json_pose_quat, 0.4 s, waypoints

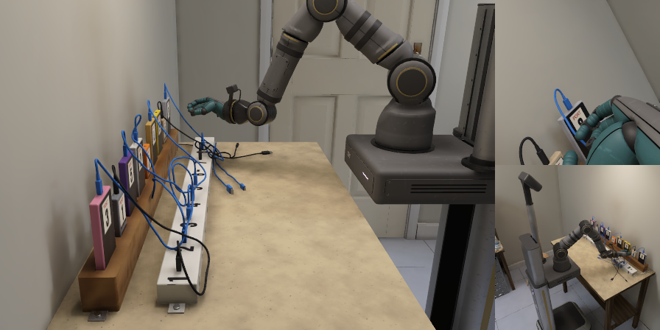R 599 -187 970, 97 13 -19, 15 -98 12, 8, tips 15 24 90, 15 54 92, 6 36 62. Base. Camera 473 1068 1243, -3 -94 -33, -100 3 1
{"arm": {"position": [0.599, -0.187, 0.970], "rotation": [0.004, -0.764, -0.097, -0.638], "gripper": 0.008, "thumb": [0.015, 0.024, 0.090], "index": [0.015, 0.054, 0.092], "middle": [0.006, 0.036, 0.062]}, "base": [0.000, 0.000, 0.000]}

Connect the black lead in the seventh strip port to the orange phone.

{"arm": {"position": [0.528, -0.203, 0.964], "rotation": [-0.047, -0.847, -0.295, -0.440], "gripper": 0.009, "thumb": [0.014, 0.024, 0.091], "middle": [0.006, 0.037, 0.062]}}
